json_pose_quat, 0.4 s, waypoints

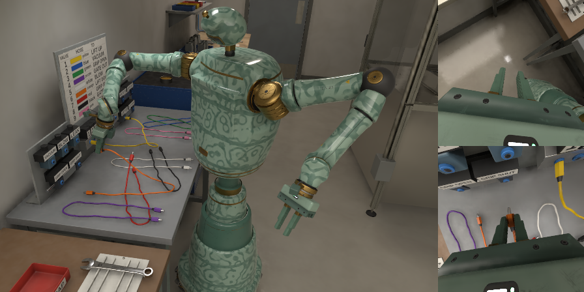R 464 -306 138, 21 -20 -96, -67 -74 1, 16. L 190 480 153, 50 -1 -87, -1 -100 0, 25. Base. Camera 822 941 827, -55 -69 -47, -80 60 5
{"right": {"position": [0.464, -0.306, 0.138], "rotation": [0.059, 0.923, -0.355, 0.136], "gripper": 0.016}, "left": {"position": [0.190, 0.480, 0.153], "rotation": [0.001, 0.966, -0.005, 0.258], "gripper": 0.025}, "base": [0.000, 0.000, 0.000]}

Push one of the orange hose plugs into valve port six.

{"right": {"position": [0.421, -0.407, 0.183], "rotation": [0.023, 0.930, -0.365, 0.040], "gripper": 0.000}}
